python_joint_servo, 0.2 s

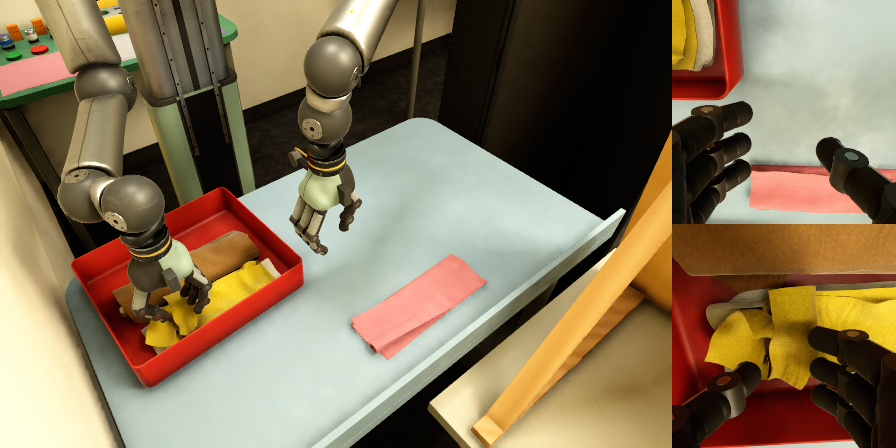R joints 5 -4 23 91 -56 -97 -60, 453 -295 72, -1 -1 -100, -6 100 -1, 33, tips 0 -25 144, 23 25 146, 0 25 146, -23 26 146. L joints 73 3 -105 68 -69 -11 65, 513 -18 127, 0 0 -100, 0 100 0, 44, tips 0 32 145, 23 -30 147, 0 -30 147, -23 -30 147. Torso joints 918. Base. Camera 984 -343 714, -58 42 -70, 60 80 -2
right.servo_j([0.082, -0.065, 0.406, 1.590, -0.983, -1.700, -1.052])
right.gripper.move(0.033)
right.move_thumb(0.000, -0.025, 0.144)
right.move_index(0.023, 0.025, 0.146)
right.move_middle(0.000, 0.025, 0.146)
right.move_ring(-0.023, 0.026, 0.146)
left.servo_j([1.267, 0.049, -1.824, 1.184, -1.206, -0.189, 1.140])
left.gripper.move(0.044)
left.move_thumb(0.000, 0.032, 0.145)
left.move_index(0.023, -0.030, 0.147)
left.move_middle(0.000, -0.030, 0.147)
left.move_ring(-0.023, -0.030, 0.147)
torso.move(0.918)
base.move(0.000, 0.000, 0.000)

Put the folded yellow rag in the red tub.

right.servo_j([0.101, -0.098, 0.481, 1.586, -0.995, -1.710, -1.102])
right.gripper.move(0.031)
right.move_thumb(0.000, -0.025, 0.145)
right.move_index(0.023, 0.025, 0.147)
right.move_middle(0.000, 0.024, 0.146)
right.move_ring(-0.023, 0.025, 0.146)
